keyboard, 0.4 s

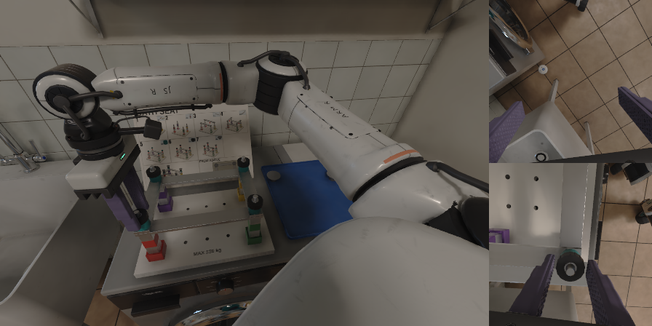R -230 336 260, 0 100 0, 9 0 -100, 43. L -404 235 -28, 0 100 0, -27 0 -96, 128. Base. Head -46 37. Camera 521, 0 60 80, 100 0 0

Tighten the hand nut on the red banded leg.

R> x14
